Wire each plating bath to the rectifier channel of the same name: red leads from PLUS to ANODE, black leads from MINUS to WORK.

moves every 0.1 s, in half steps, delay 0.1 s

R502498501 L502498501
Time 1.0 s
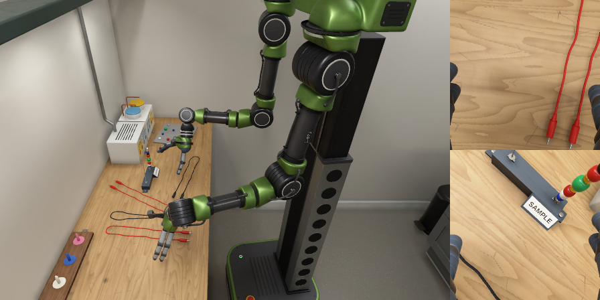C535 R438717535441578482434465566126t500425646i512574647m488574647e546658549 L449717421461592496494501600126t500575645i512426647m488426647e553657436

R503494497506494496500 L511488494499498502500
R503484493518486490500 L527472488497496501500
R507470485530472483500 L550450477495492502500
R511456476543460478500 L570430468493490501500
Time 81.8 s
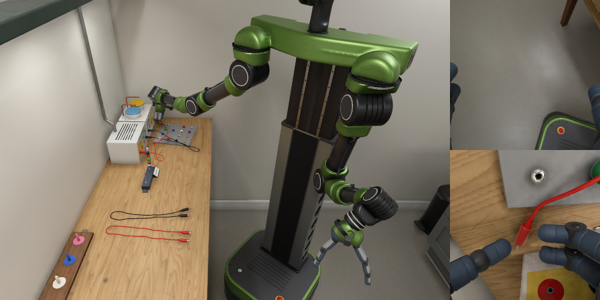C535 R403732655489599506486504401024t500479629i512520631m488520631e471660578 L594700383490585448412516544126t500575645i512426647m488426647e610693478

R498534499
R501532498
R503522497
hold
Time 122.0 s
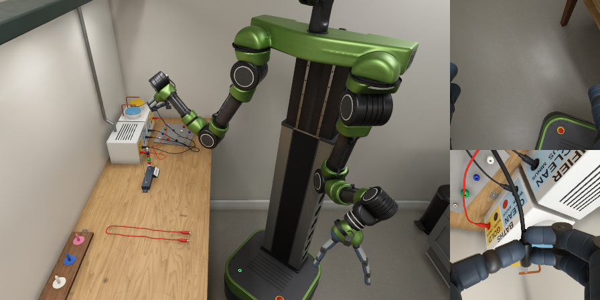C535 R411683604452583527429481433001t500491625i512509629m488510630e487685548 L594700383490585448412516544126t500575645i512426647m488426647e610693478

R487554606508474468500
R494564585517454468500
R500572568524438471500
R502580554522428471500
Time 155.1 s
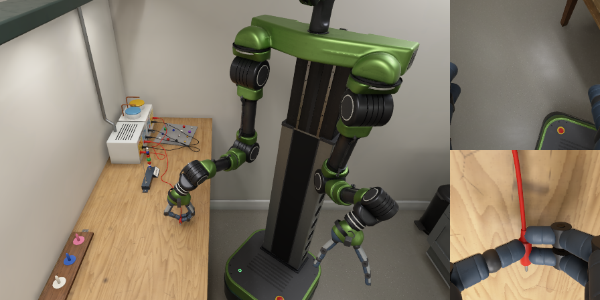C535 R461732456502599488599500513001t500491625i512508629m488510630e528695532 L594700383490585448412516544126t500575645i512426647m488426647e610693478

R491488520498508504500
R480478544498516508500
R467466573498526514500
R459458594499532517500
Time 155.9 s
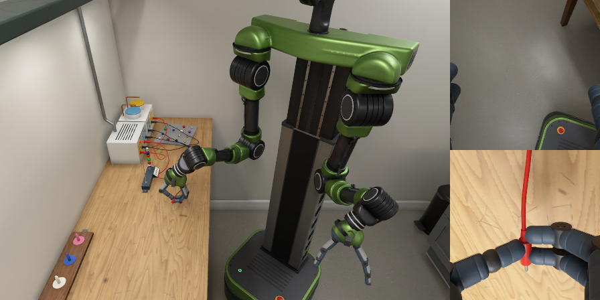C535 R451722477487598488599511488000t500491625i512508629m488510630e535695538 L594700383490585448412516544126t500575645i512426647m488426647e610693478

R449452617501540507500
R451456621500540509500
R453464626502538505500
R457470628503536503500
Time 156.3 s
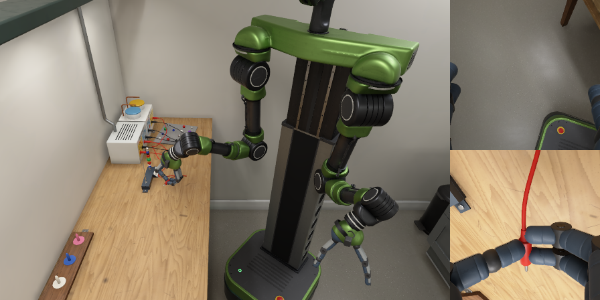C535 R441713499480598492592516463000t500491625i512508629m488510630e538694536 L594700383490585448412516544126t500575645i512426647m488426647e610693478

R458480630503536499500
R460484631503536497500
R458488630503534497500
R454490631503534497500
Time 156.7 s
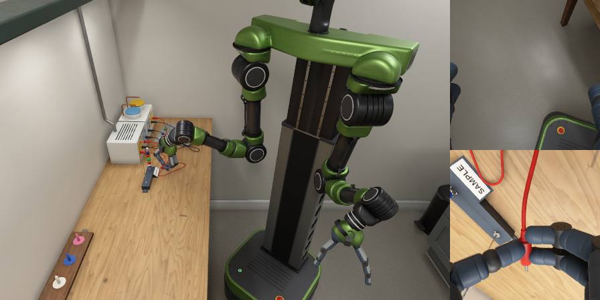C535 R434710521480598497583515446000t500491625i512508629m488510630e536695531 L594700383490585448412516544126t500575645i512426647m488426647e610693478

R445488626503534499500
R435486622502534501500
R427480616501532503500
R421478611501532503500
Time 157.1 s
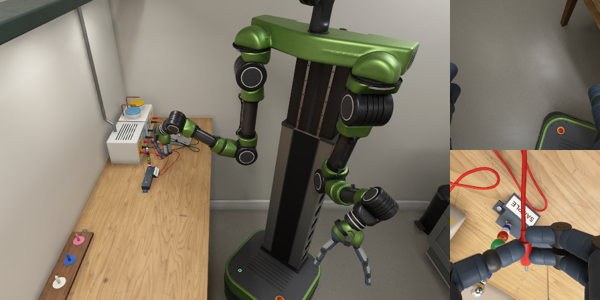C535 R426709539480598501573515433000t500491625i512508629m488510630e528695529 L594700383490585448412516544126t500575645i512426647m488426647e610693478

R421476611501532503500
R426476614500532504500
R437474619500534504500
R448474624502534505500
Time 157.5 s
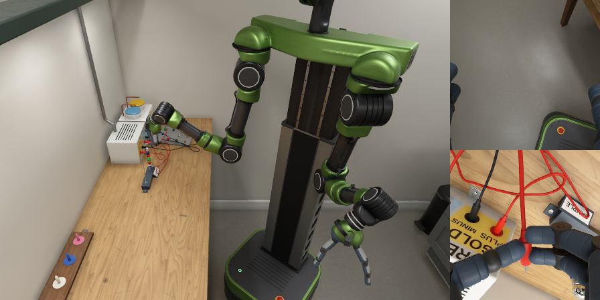C535 R411705560479598504557516419000t500491625i512508629m488510630e508694532 L594700383490585448412516544126t500575645i512426647m488426647e610693478

R463474628503534503500
R477478632501532503500
R487484635500532504500
R495492636498534504500
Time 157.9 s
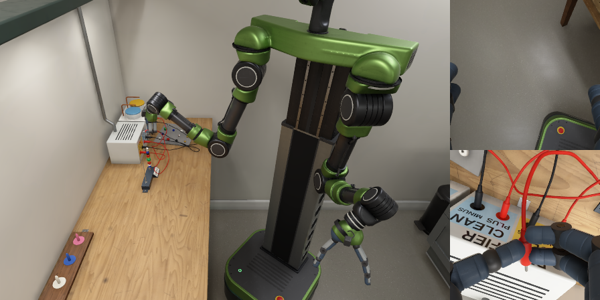C535 R406701581479597509540517410000t500491625i512508629m488510630e498691538 L594700383490585448412516544126t500575645i512426647m488426647e610693478

R501506637494534499500
R507522635485532495500
R511542630476530489500
R514558623469528486500
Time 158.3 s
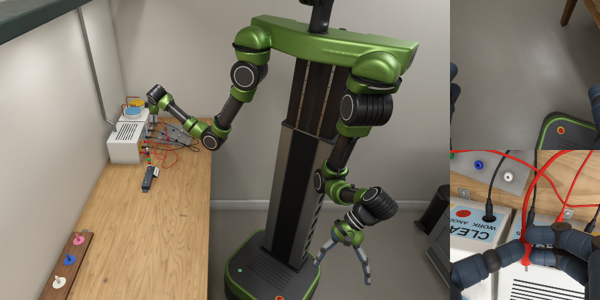C535 R406704601481598507525511404000t500491625i512508629m488510630e492688545 L594700383490585448412516544126t500575645i512426647m488426647e610693478

R517568613463528481500
R513572601462524478500
R507568580469518481500
R499562559481510489500
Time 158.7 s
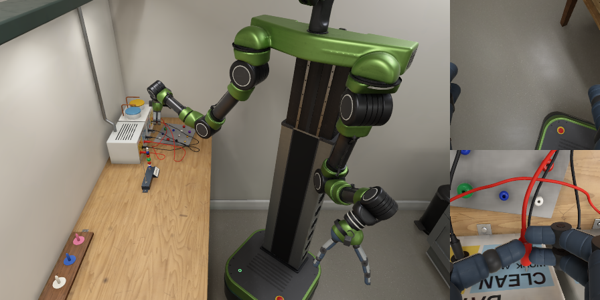C535 R408717621493599486509486401000t500491625i512508629m488510630e482678562 L594700383490585448412516544126t500575645i512426647m488426647e610693478

R493556539
R490546526
R493532515
hold
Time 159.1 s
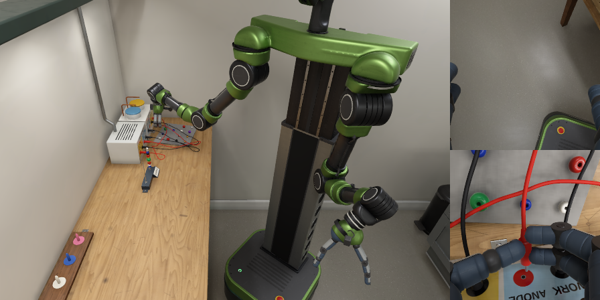C535 R407725626495598482507482402000t500491625i512508629m488510630e479674566 L594700383490585448412516544126t500575645i512426647m488426647e610693478

hold
hold
hold
hold
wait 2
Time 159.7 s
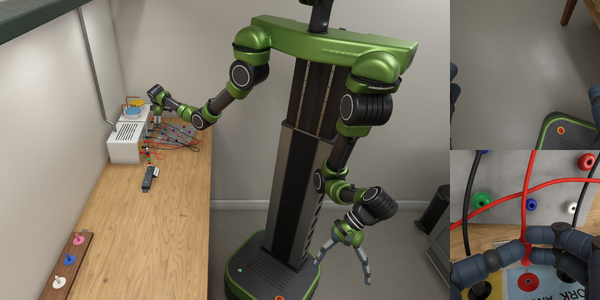C535 R406726627495598482507483402000t500491625i512508629m488510630e479674566 L594700383490585448412516544126t500575645i512426647m488426647e610693478

R503496497
hold
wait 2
R492498498
R483498499499498502500
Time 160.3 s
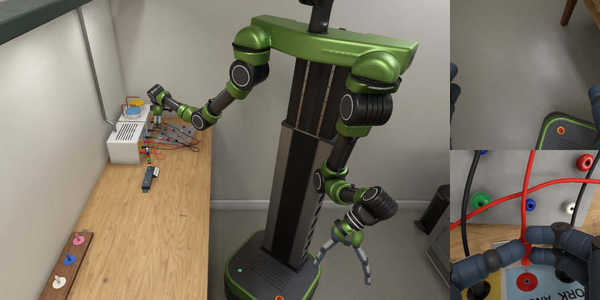C535 R407726626495598482507483402000t500491625i512508629m488510630e479674566 L594700383490585448412516544126t500575645i512426647m488426647e610693478

R476496500
R478498499
R480496500
R485498500
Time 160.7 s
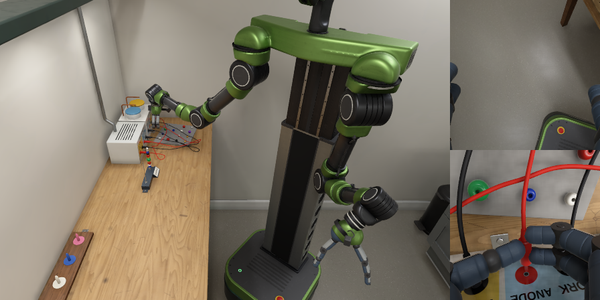C535 R403726626494598482508482402000t500491625i512508629m488510630e477672567 L594700383490585448412516544126t500575645i512426647m488426647e610693478

hold
hold
R496496498
hold
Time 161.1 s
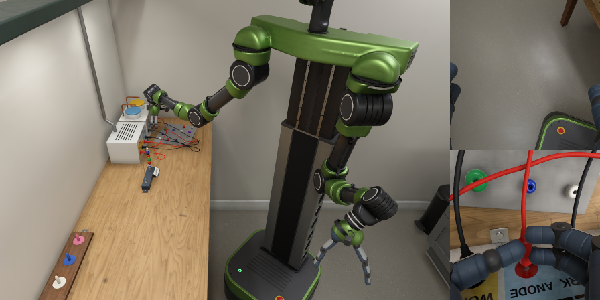C535 R401726626494598482508482402000t500491625i512508629m488510630e475671567 L594700383490585448412516544126t500575645i512426647m488426647e610693478

hold
R489496499
R478496499
R472496498
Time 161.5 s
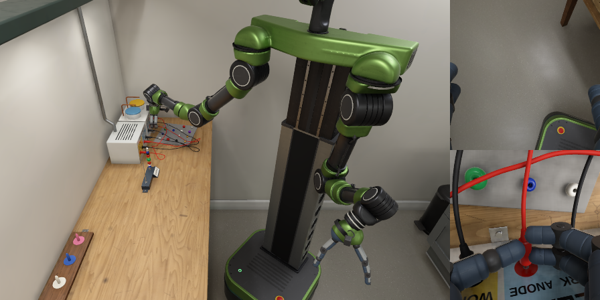C535 R400726626495598482508482402000t500491625i512508629m488510630e474670568 L594700383490585448412516544126t500575645i512426647m488426647e610693478

R470496497
R475496497
hold
hold
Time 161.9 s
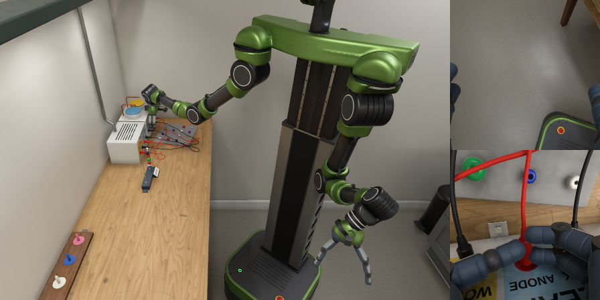C535 R399726626495598482508482402000t500492625i512508630m488510630e472668568 L595700383490585448412516544126t500575645i512426647m488426647e610693478

hold
R494496499
R503496499
R504496500
hold
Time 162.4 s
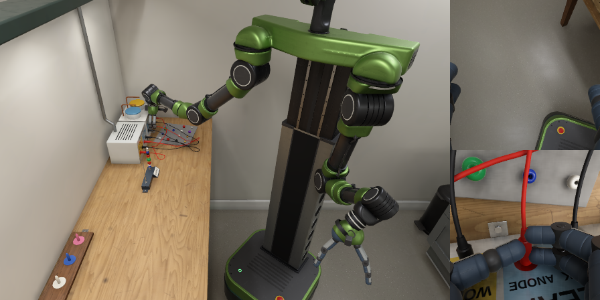C535 R399726626494598482508482402000t500492626i512508630m488510630e473669568 L594700383490585448411516544126t500575645i512426647m488426647e610693478

hold
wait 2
Rt500513490i500488492m500486491
Rt500500499i500501498m500500497
Rt500489504i500510501m500509500
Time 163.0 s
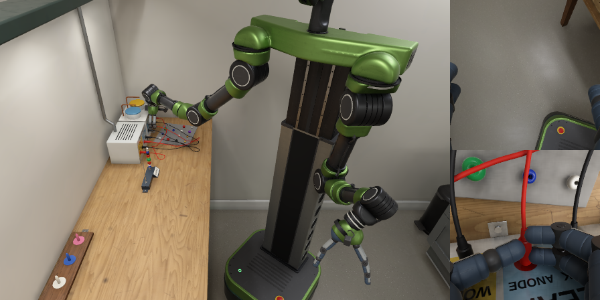C535 R399726626494598482508482402001t500491626i512508630m488510630e473669568 L594700383490585448411516544126t500575645i512426647m488426647e610693478

Rt500487504i500512501m500511500
Rt500486504i500512501m500511501
Rt500493502i500506501m500506501
Rt500499500i500502500m500502500
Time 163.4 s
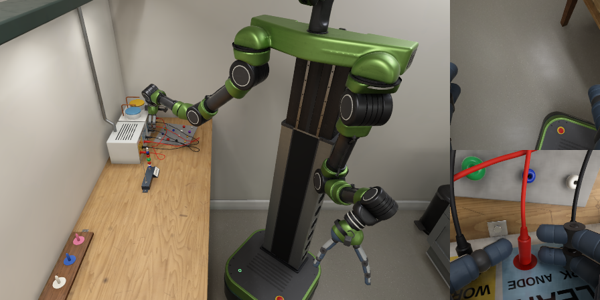C535 R399726626494598482508482402026t500477630i512521630m488521631e473669568 L594700383490585448412516544126t500575645i512426647m488426647e610693478

Ri500499500m500499500
Rm500499500
R504494500
R510476502
R521456507502500501500
R543438507513502506500
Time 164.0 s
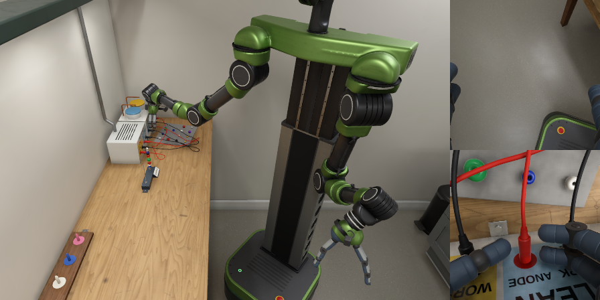C535 R400724626494598482508483402024t500479629i512520630m488520631e474669568 L594700383490585448412516544126t500575645i512426647m488426647e610693478

R568430500526502510500
R590424486535502514500
R604422470538502513500
R611422458531502510500
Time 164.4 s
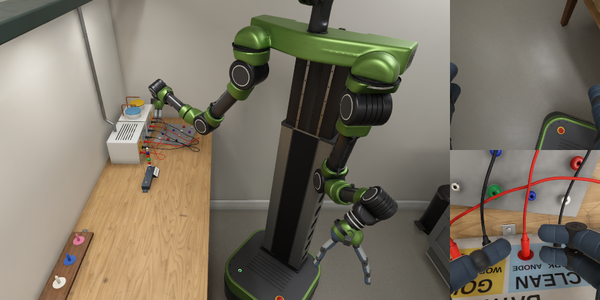C535 R410713626488599496508497400024t500479629i512520630m488520631e482678562 L594700383490585448412516544126t500575645i512426647m488426647e610693478

R612424452523502506500
R612426452514502502500
R610426451509500500500
R607428452507500499500
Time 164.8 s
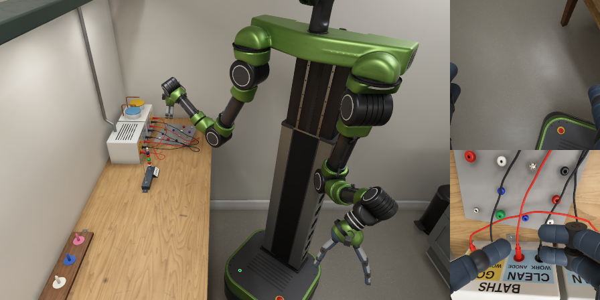C535 R430699618484598510506511401024t500479629i512520630m488520631e499689550 L594700383490585448412516544126t500575645i512426647m488426647e610693478

R602432454507500499500
R585444462507502499500
R566458471507500499500
R539474483504500500500
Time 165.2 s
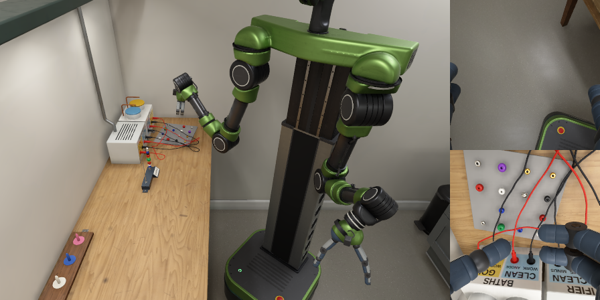C535 R443690612484598514506515401024t500479629i512520630m488520631e505692546 L594700383490585448412516544126t500575645i512426647m488426647e610693478

R519488491
hold
hold
hold
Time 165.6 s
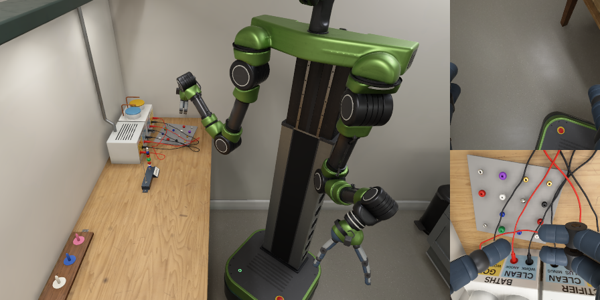C535 R447688611484598516506517402024t500479629i512520630m488520631e508692544 L594700383490585448412516544126t500575645i512426647m488426647e610693478

hold
hold
hold
hold
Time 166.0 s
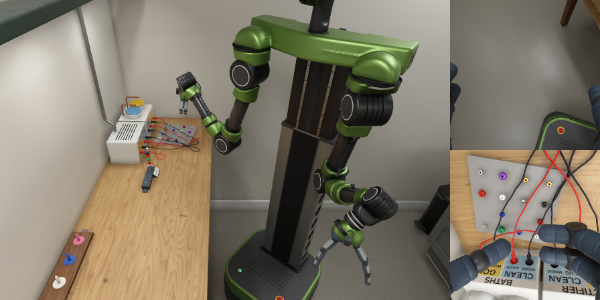C535 R447688611484598516506517402024t500479629i512520630m488520631e508692544 L594700383490585448412516544126t500575645i512426647m488426647e610693478

hold
hold
hold
hold
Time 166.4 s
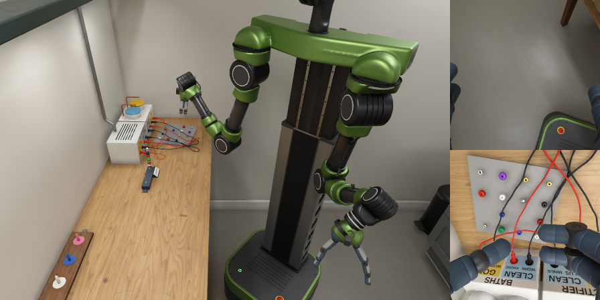C535 R447688611484598516506517402024t500479629i512520630m488520631e508692544 L594700383490585448412516544126t500575645i512426647m488426647e610693478

done
